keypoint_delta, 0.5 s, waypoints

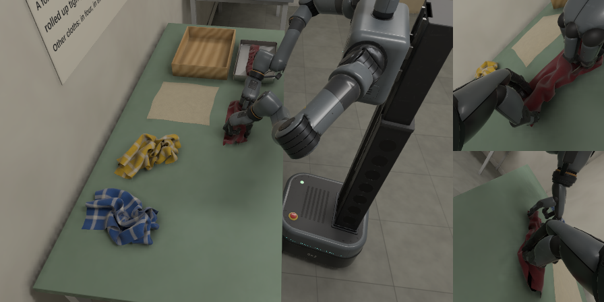R 93 944 1122, -27 96 -2, -27 -9 -96, 0, tips 17 42 123, 24 54 125, 6 51 124, -14 43 56. L 55 947 977, -1 100 0, 97 1 -26, 43, tips 17 -17 123, 26 -76 124, 6 -77 124, -13 -40 67. Base. Camera 963, 1 73 68, 100 -1 0

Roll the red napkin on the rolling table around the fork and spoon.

R500500500t501510496i499491497m500495497r500500500 L501500500486500504514500496t500493500i500507500m500509500r500499500 B500500500
